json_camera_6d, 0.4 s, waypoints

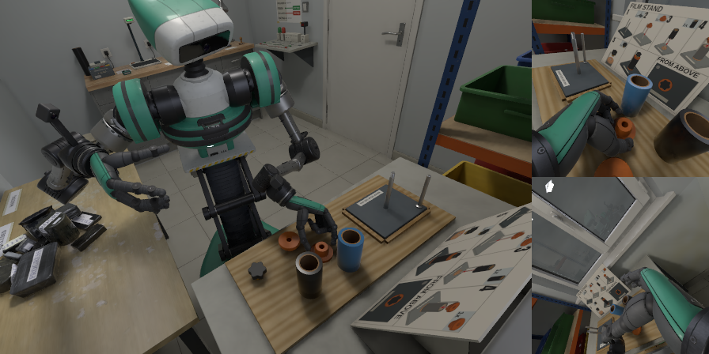R -193 -12 471, 98 -13 16, 20 75 -63, 96, tips 15 -12 123, 21 106 124, 4 106 125, -13 107 122, -28 104 102. L 140 170 654, 20 97 -14, -98 19 -5, 33, tips 15 -13 124, 16 -80 125, 6 -43 75, -10 -40 66, -21 -39 60. Camera 591, -13 -79 -60
{"right": {"position": [-0.193, -0.012, 0.471], "rotation": [0.036, -0.648, -0.761, 0.200, 0.751, -0.630], "gripper": 0.096, "thumb": [0.015, -0.012, 0.123], "index": [0.021, 0.106, 0.124], "middle": [0.004, 0.106, 0.125], "ring": [-0.013, 0.107, 0.122], "little": [-0.028, 0.104, 0.102]}, "left": {"position": [0.140, 0.170, 0.654], "rotation": [0.018, -0.149, -0.989, -0.980, 0.194, -0.047], "gripper": 0.033, "thumb": [0.015, -0.013, 0.124], "index": [0.016, -0.080, 0.125], "middle": [0.006, -0.043, 0.075], "ring": [-0.010, -0.040, 0.066], "little": [-0.021, -0.039, 0.060]}}

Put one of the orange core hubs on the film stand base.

{"right": {"position": [-0.193, -0.013, 0.471], "rotation": [0.036, -0.648, -0.761, 0.200, 0.750, -0.630], "gripper": 0.096, "thumb": [0.015, -0.012, 0.123], "index": [0.021, 0.106, 0.124], "middle": [0.004, 0.106, 0.125], "ring": [-0.013, 0.107, 0.122], "little": [-0.028, 0.104, 0.102]}, "left": {"position": [0.141, 0.177, 0.657], "rotation": [0.017, -0.150, -0.989, -0.980, 0.194, -0.047], "gripper": 0.030, "thumb": [0.015, -0.017, 0.124], "index": [0.016, -0.077, 0.125], "middle": [0.006, -0.043, 0.075], "ring": [-0.010, -0.040, 0.065], "little": [-0.021, -0.039, 0.060]}}
